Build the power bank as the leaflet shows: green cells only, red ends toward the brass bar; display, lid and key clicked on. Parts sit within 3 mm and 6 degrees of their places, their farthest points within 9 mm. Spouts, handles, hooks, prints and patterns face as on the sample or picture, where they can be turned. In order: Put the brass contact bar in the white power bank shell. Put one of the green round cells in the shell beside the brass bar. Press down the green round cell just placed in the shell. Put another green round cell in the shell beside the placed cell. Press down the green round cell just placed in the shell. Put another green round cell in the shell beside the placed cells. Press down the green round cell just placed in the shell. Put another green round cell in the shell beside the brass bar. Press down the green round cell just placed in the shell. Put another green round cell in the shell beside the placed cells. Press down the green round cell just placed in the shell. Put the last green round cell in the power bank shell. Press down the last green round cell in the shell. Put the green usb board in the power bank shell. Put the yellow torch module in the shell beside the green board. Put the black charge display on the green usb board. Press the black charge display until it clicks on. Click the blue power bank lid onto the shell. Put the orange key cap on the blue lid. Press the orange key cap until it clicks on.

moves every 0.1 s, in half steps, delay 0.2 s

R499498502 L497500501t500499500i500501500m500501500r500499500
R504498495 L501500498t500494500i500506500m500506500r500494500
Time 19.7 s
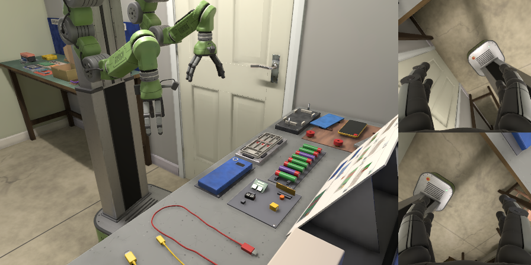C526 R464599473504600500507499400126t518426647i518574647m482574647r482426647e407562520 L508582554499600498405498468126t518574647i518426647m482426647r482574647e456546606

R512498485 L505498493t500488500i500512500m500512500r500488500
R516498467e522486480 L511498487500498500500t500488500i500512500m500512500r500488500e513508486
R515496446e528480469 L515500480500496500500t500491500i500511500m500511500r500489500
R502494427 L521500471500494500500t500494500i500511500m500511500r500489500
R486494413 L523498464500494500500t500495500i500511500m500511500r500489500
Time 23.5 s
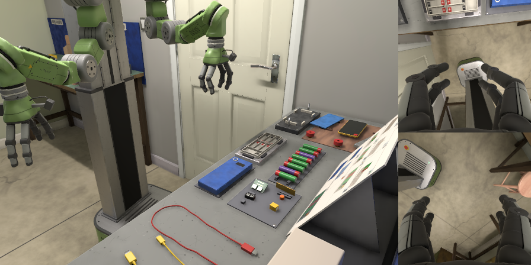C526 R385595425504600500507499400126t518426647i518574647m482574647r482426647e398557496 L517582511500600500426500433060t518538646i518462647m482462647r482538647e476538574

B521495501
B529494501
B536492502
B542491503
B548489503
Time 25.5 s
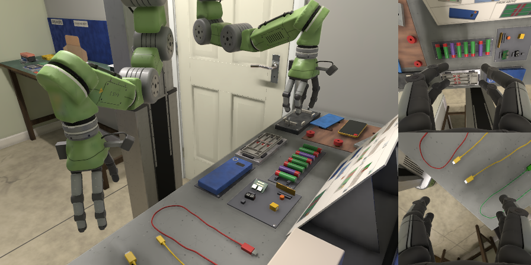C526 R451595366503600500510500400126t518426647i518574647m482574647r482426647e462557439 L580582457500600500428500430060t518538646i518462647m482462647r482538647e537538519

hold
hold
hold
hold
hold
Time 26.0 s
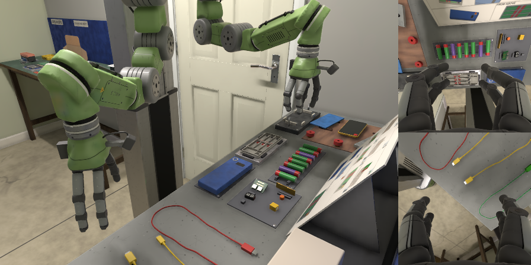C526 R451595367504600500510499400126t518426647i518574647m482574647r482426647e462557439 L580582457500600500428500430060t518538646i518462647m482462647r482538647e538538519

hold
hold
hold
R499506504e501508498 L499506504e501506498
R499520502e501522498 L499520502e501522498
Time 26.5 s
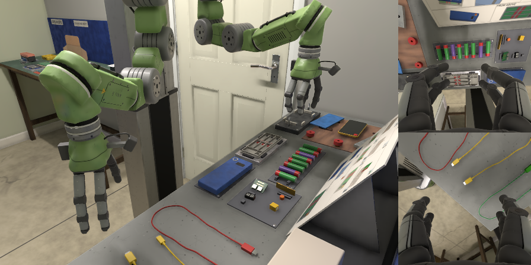C526 R451595366504600500510499400126t518426647i518574647m482574647r482426647e462557439 L580582457500600500428500430060t518538646i518462647m482462647r482538647e538538519

R502536501e501536498 L500536500e501536498
R502546501e500546500 L502548501e500546500
R499554502e500550500 L501554503e500550500
R497550503e500550500 L499550504e500550500
R499544504e500546500 L498544506e500546500
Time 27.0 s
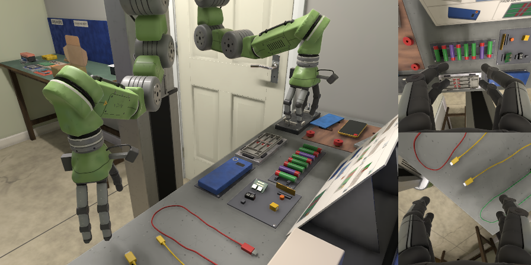C526 R451604366504600500510500400126t518426647i518574647m482574647r482426647e462567439 L580591457500600500428500430060t518538646i518462647m482462647r482538647e538548519

R499538504e500542500 L499538504e500542500
R499528504e501534498 L499528502e501534498
Re499520497 L499512502e501520496
hold
hold
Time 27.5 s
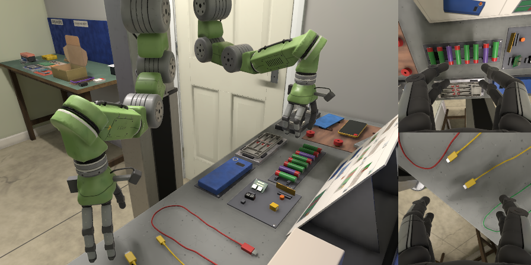C526 R451615367504600500510500400126t518426647i518574647m482574647r482426647e462577439 L580602457500600500428500430060t518538646i518462647m482462647r482538647e538558519

hold
hold
R499500502 L494506494t500498500i500502500m500502500r500498500
L489512482t500492500i500508500m500508500r500492500
Re501502498 L481520464t500488500i500512500m500512500r500488500e499494478
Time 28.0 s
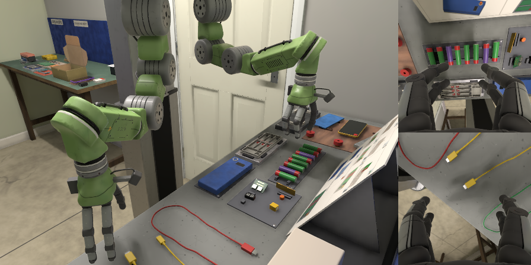C526 R451615366504600500510499400126t518426647i518574647m482574647r482426647e462577439 L580602456500600500428500430060t518538646i518462647m482462647r482538647e538558518

L472528446t500488500i500512500m500512500r500488500
L464540433t500488500i500512500m500512500r500488500
L460544421t500488500i500512500m500512500r500488500
L457546415t500496499i500507498m500507498r500493498
L459546416t500482493i500526489m500526489r500474489
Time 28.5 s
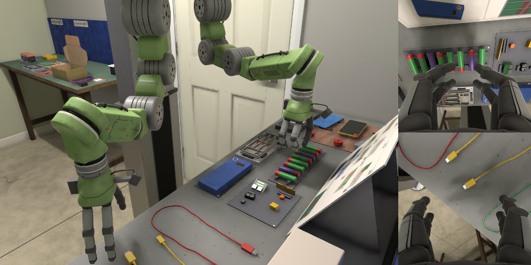C526 R451615366504600500510499400126t518426647i518574647m482574647r482426647e462577439 L572611440500600501428501430027t518521647i518478647m482478647r482522647e537558508

L462540426t500497500i500503500m500503500r500497500
L468534438t500491497i500512496m500512496r500488496
L476524458497500501500t500482491i500524486m500525486r500475486
L485512476t500500501i500500501m500500501r500500501e499502478
L493504491t500507504i500490505m500491504r500509504
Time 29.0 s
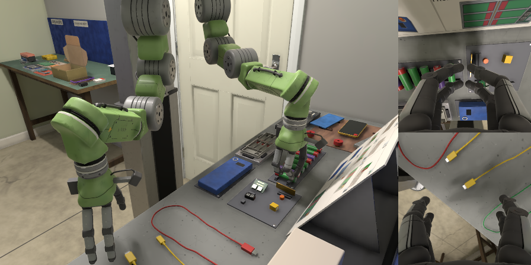C526 R451615366504600500510499400126t518426647i518574647m482574647r482426647e462577439 L563622421500600501428501431000t518507643i518496641m482494642r482506642e537555493

L498500499t500508504i500489506
Lt500505502i500492503m500493503r500507503
hold
Lm500499501r500501501
hold
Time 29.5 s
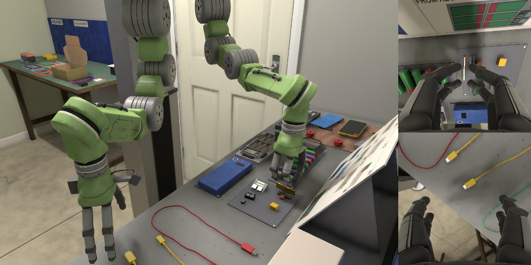C526 R451615366504600500510500400126t518426647i518574647m482574647r482426647e462577439 L563622420499600500428500430013t518515647i518486646m482485647r482515647e537556492

Lt500503500i500497500m500497500r500503500
L499486504t500508500i500491500m500492500r500508500
L499472504t500513500i500486500m500486500r500514500
L499458502t500517500i500483500m500483500r500517500
L499450502t500516500i500483500m500483500r500517500
L499454502
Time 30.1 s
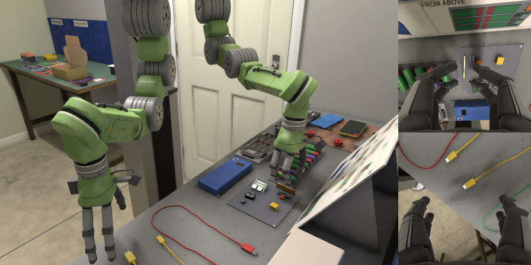C526 R451615366504600500510500400126t518426647i518574647m482574647r482426647e462577439 L563617420500600500428500430038t518527647i518474647m482474647r482526647e537554493

L499466502
L499480502
hold
hold
hold
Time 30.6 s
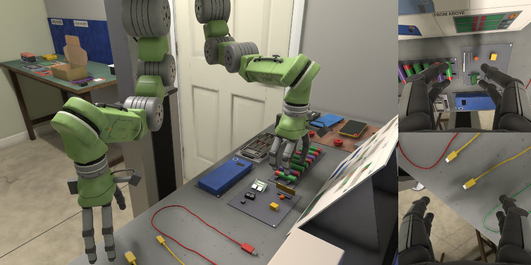C526 R451615366504600500510500400126t518426647i518574647m482574647r482426647e462577439 L563610420500600500428500430059t518538647i518462646m482462647r482538647e537551492

L499502504t500494500i500506500m500506500r500494500
L499508504t500489500i500511500m500511500r500489500
L501516504t500488500i500512500m500512500r500488500
L501524504t500488500i500512500m500512500r500488500
L501532503t500488500i500512500m500513500r500487500
L501536503t500489500i500512500m500512500r500488500
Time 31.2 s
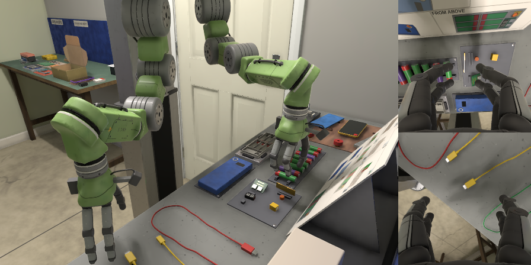C526 R451615366504600500510499400126t518426647i518574647m482574647r482426647e462577439 L563614420499600500428500430036t518525647i518473647m482474647r482526647e537552492

L499534502t500494498i500508498m500509497r500491497
L499528504t500481491i500527488m500527487r500473487
L499518504t500499500i500502500m500502500r500498500
L499512504t500490497i500514495m500514495r500486495
Lt500507504i500491505m500492505r500508505
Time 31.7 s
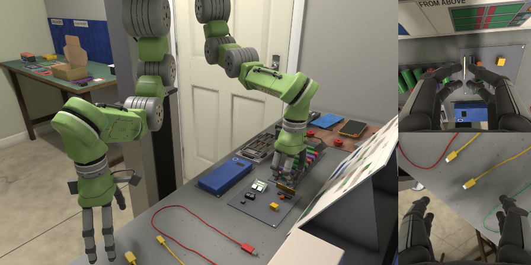C526 R451615366504600500510500400126t518426647i518574647m482574647r482426647e462577439 L563622420499600501428500430000t518507642i518494642m482494642r482506642e537555492

hold
Lr500508503
hold
hold
L499486502t500503500i500497500m500497500r500503500
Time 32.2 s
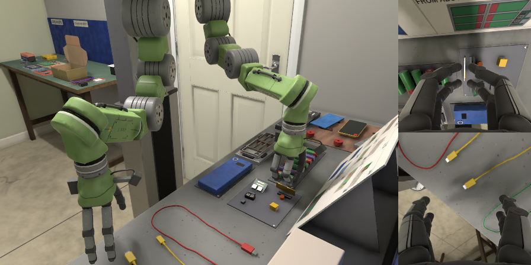C526 R451615366504600500510500400126t518426647i518574647m482574647r482426647e462577439 L563623420499600500428500430012t518514646i518486646m482486647r482514646e537556492

L499472502t500508500i500491500m500491500r500508500
L501458504t500513500i500486500m500486500r500514500
L501450504t500517500i500483500m500482500r500517500e501484498
L499454502t500517500i500483500m500482500r500518500
L499466502m500488500r500512500
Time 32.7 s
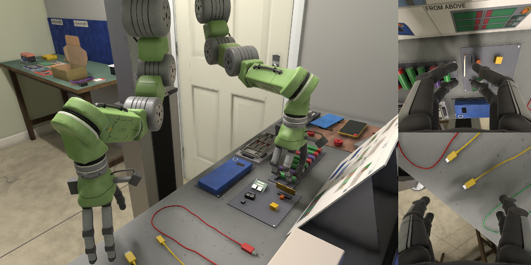C526 R451615366504600500510500400126t518426647i518574647m482574647r482426647e462577439 L563615420500600500428500430037t518527647i518474647m482474647r482526647e537553493

L499480504
hold
hold
hold
L499502502t500497500i500503500m500503500r500497500
L499506502t500492500i500508500m500509500r500492500
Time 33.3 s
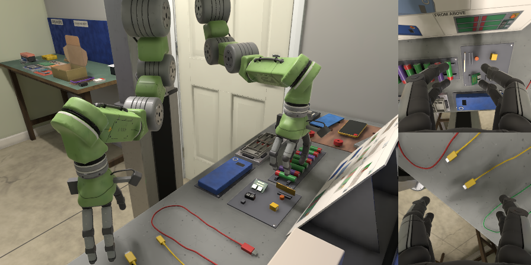C526 R451615366504600500510500400126t518426647i518574647m482574647r482426647e462577439 L563610420500600500428500430059t518538646i518463646m482463647r482537647e537551492

L499510504t500488500i500512500m500512500r500488500
L501516504t500488500i500512500m500512500r500488500
L501524503t500488500i500512500m500513500r500488500
L501530503t500488500i500512500m500513500r500488500
L501532504t500488500i500512500m500512500r500488500
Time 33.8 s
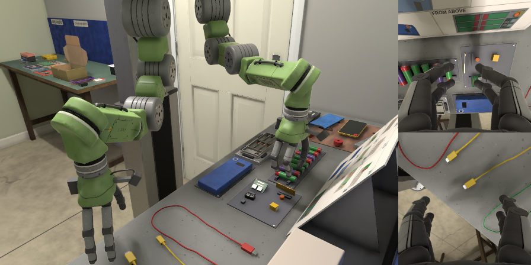C526 R451615366504600500510499400126t518426647i518574647m482574647r482426647e462577439 L563614420499600500428500430032t518524647i518476647m482476647r482524647e537552492

L501530504t500495498i500508497m500509497r500492497
L501526503499500497500t500482492i500527488m500527487r500473488
L499520502t500498500i500503500m500502500r500497500
L499514504t500488496i500516494m500516493r500484494
L499506504t500505504i500493505m500493504r500506504
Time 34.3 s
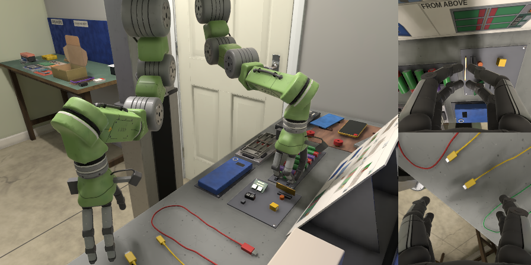C526 R451615366504600500510500400126t518426647i518574647m482574647r482426647e462577439 L564622420500600500428501430000t518508643i518495642m482495643r482507643e537556492

L499502502t500504502i500494503
L499500502m500494503
Lr500503501
hold
hold
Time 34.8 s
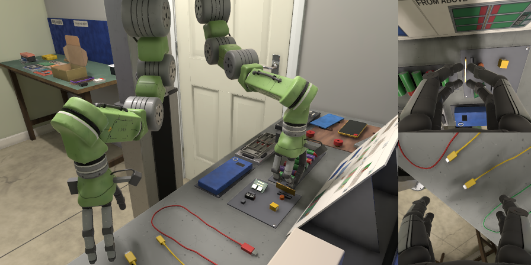C526 R451615366504600500510500400126t518426647i518574647m482574647r482426647e462577439 L564623420500600500428500430007t518512646i518489646m482489647r482512647e537556492

L499488504
L496482505
L491494507
L489510509
L491510507
L497502503499500502500
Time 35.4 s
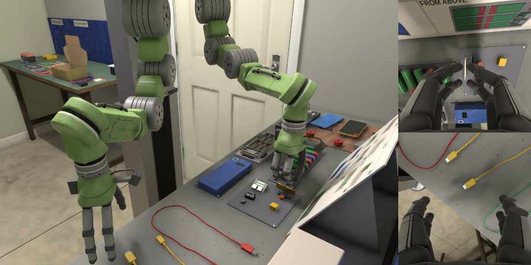C526 R451615366504600500510500400126t518426647i518574647m482574647r482426647e462577439 L562622421500600500428500430008t518512646i518489646m482488647r482512647e536557494

L499498502
hold
hold
L499486502t500505500i500494500m500494500r500506500
L499472502t500511500i500488500m500488500r500511500
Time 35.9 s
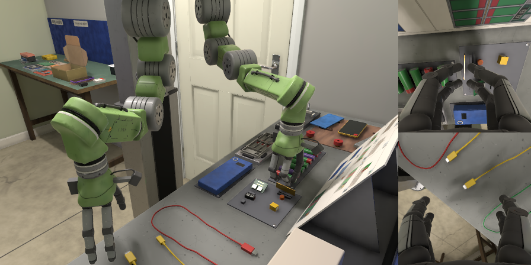C526 R451615366504600500510500400126t518426647i518574647m482574647r482426647e462577439 L562623421500600500428500430008t518512646i518489646m482488647r482512647e536557494

L499456504t500516500i500483500m500483500r500516500
L499450504t500518500i500481500m500481500r500518500e501482496
L499456502t500516500i500483500m500483500r500517500e502484494
L499468502e502486494
L499480502e502490494
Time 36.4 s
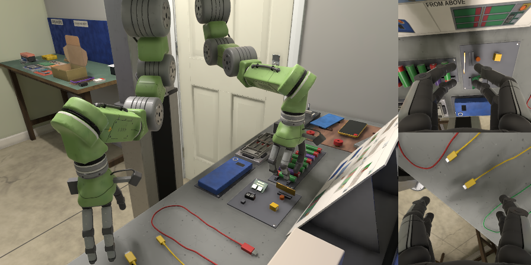C526 R451615366504600500510500400126t518426647i518574647m482574647r482426647e462577439 L562614421500600500428500430044t518530647i518471647m482471647r482529647e536553494

hold
hold
L499498504
hold
hold
L499502502t500497500i500503500m500503500r500497500
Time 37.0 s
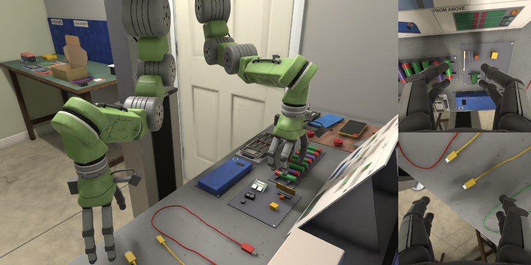C526 R451615366504600500510499400126t518426647i518574647m482574647r482426647e462577439 L562611421500600500428500430059t518538647i518463646m482462647r482538647e536552494

L499508502t500492500i500508500m500509500r500492500
L501514503500498500500t500488500i500512500m500512500r500488500
L502520501t500488500i500512500m500512500r500488500
L502528501500498500500t500488500i500512500m500513500r500488500
L502534501501496498500t500488500i500512500m500513500r500488500
L502532501t500496499i500506499m500507498r500493498
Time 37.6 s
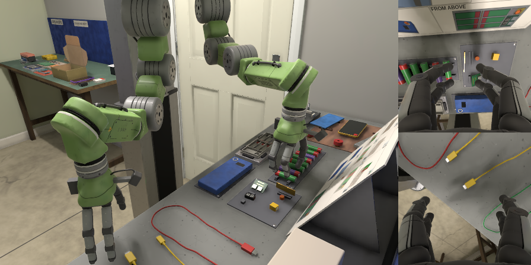C526 R451615366504600500510499400126t518426647i518574647m482574647r482426647e462577439 L562615420499600500429500430035t518525647i518474646m482474647r482526647e536554493

L502524501t500482493i500526490m500526489r500474489
L499514502t500497500i500503500m500503500r500497500
L499510502t500491497i500512496m500512496r500488496
L499504502500498500500t500482491i500524486m500526485r500475486
Lt500504502i500494503m500494503r500505503
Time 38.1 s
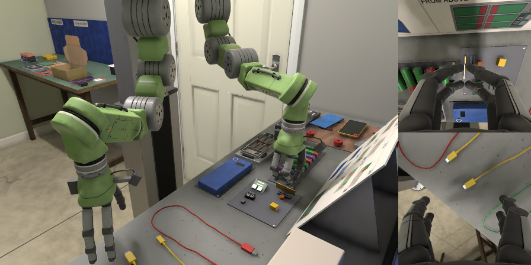C526 R451615366504600500510500400126t518426647i518574647m482574647r482426647e462577439 L563622420500600501430501429002t518510644i518492643m482492643r482509643e536556492

hold
Lm500490504r500509504
hold
Lm500498500r500502500
L499500504
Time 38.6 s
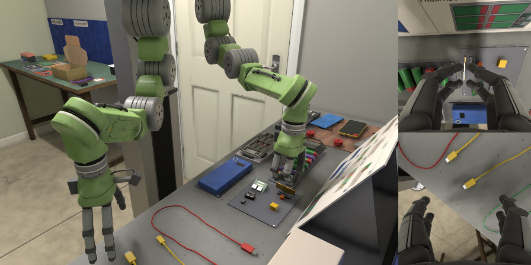C526 R451615366504600500510500400126t518426647i518574647m482574647r482426647e462577439 L563622420500600501431501428011t518514646i518487646m482487646r482513646e537556492

L499512504498502499500
L501524504497504501500
L501530504499504502500
L501526503500504500500
L499516502
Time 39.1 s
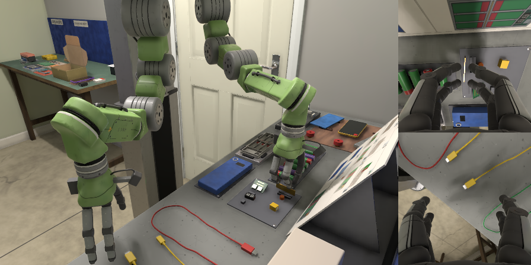C526 R451615366504600500510499400126t518426647i518574647m482574647r482426647e462577439 L563626420500600500429500429013t518514646i518486647m482486646r482514646e537557492

L499504502498502499500
hold
hold
Lt500497500i500503500m500502500r500498500
Lt500495500i500505500m500504500r500496500
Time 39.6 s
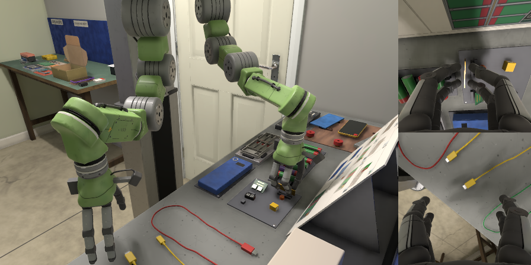C526 R451615366504600500510500400126t518426647i518574647m482574647r482426647e462577439 L563629420500600500428500431013t518514646i518486647m482486646r482514646e537558492

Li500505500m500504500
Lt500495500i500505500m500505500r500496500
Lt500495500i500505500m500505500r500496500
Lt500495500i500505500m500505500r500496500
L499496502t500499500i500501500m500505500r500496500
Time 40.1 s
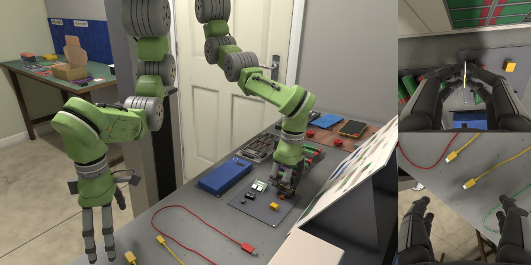C526 R451615366504600500510500400126t518426647i518574647m482574647r482426647e462577439 L563629420500600500428500431002t518509647i518491647m482490646r482510646e537558492

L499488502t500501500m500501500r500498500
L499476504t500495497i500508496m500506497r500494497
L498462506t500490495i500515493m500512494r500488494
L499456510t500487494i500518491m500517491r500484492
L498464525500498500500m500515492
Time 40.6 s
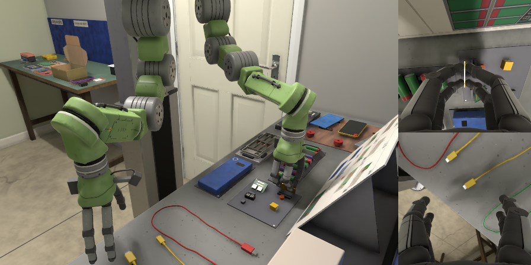C526 R451615366504600500510500400126t518426647i518574647m482574647r482426647e462577439 L563626420500600500428500431000t518506646i518494646m482494646r482507646e537557493

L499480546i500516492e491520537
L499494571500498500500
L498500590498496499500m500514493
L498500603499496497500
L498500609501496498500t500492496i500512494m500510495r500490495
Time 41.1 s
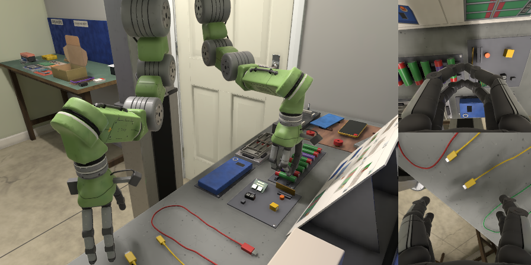C526 R451615366504600500510500400126t518426647i518574647m482574647r482426647e462577439 L563620432500600499429500430000t518505646i518494646m482495645r482506645e533563507

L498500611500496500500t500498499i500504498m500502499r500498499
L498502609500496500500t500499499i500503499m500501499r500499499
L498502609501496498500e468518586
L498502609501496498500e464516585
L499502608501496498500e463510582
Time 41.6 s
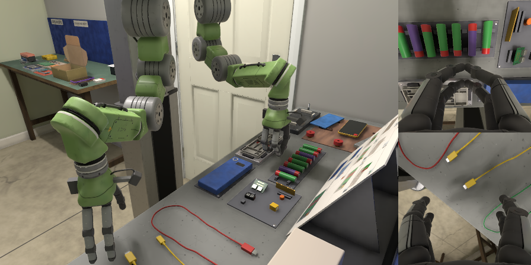C526 R451615366504600500510500400126t518426647i518574647m482574647r482426647e462577438 L562620460502600497432499427000t518506646i518494646m482494646r482507646e525569533

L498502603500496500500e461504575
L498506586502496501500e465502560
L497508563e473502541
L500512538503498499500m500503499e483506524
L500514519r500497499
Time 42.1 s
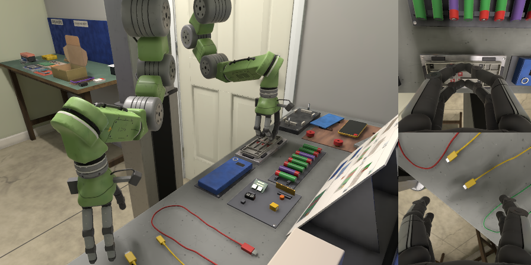C526 R451615367504600500510500400126t518426647i518574647m482574647r482426647e462577438 L561620486503600496434499425000t518507646i518494646m482494646r482507645e515570551

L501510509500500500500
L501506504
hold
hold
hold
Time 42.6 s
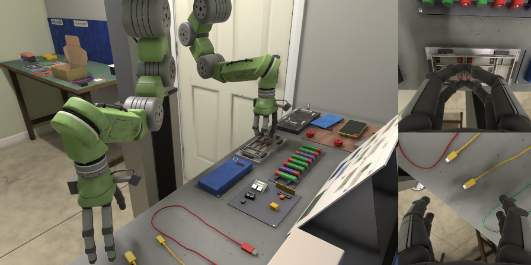C526 R451615366504600500510500400126t518426647i518574647m482574647r482426647e462577438 L562623489504600497435500424000t518507646i518494646m482494646r482507645e514571553

L499490502t500499499i500502498m500502499r500498499
L500482500t500503500i500498499m500498500r500501500
L500486487t500507500i500493500m500494501r500505501
L500492470t500508501i500492501m500493501r500506501
L501498448502502501500t500505501
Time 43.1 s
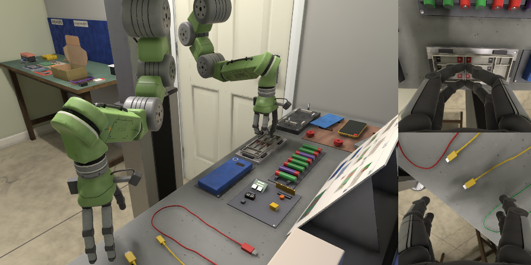C526 R451615366504600500510499400126t518426647i518574647m482574647r482426647e462577438 L562620488504600497435500424001t518509646i518492646m482492646r482508646e515570552

L502502427502504501500
L502502410499504502500
L500502401499504502500
Re500498500 L500504396499504502500e537496411
L501504394499504502500t500499500i500501500
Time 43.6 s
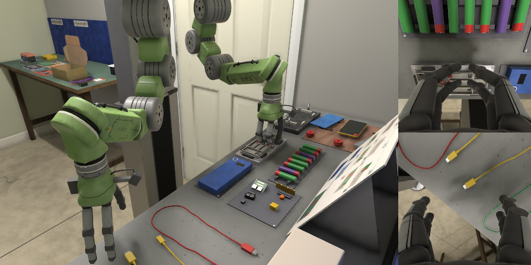C526 R451615366504600500510499400126t518426647i518574647m482574647r482426647e462577438 L562621467502600498433500426013t518514647i518486647m482487647r482513647e524569535

L502502397500504500500
L502500397500504500500
L500502396499504502500
L501502399497504501500
L501502411497504501500
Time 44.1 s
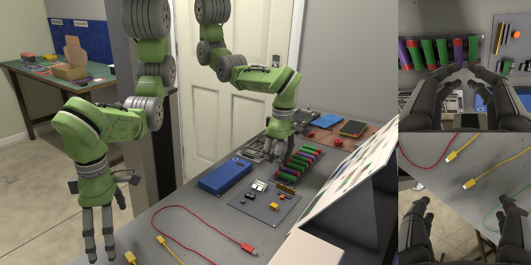C526 R451615366504600500510499400126t518426647i518574647m482574647r482426647e462577439 L562622438500600501430501429011t518514647i518487647m482487647r482513647e533563509

L502502427
L501500449498502499500
L499500472
L499500489
hold
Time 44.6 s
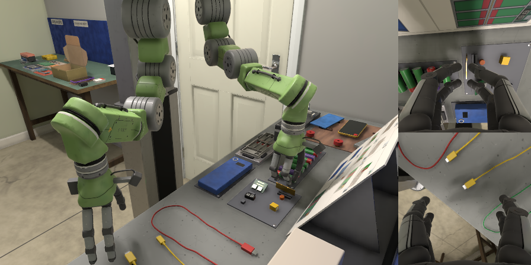C526 R451615366504600500510500400126t518426647i518574647m482574647r482426647e462577439 L563623420500600501428501430011t518514647i518487647m482487647r482513647e537555492

hold
hold
hold
L499514502
L499526502500498500500
L501530504
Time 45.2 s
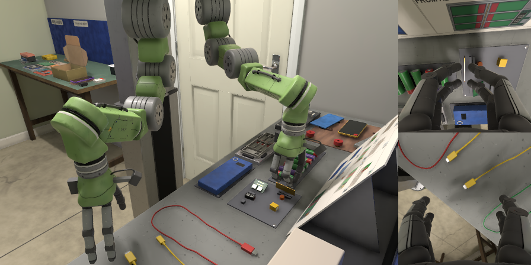C526 R451615366504600500510500400126t518426647i518574647m482574647r482426647e462577439 L563623420500600500428500430011t518514647i518487647m482487647r482513647e537556492

L501526504498498499500
L499516504
hold
hold
Lt500495500i500505500m500505500r500495500
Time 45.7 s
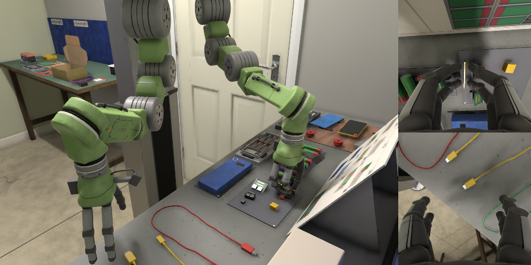C526 R451615366504600500510499400126t518426647i518574647m482574647r482426647e462577439 L563630420500600500429500429011t518513647i518487647m482487647r482513647e537558492

hold
Lt500495500i500505500m500505500r500495500
Lt500495500i500505500m500506500r500495500
Lt500495500i500505500m500505500r500495500
Lt500497498i500506497m500506497r500495497
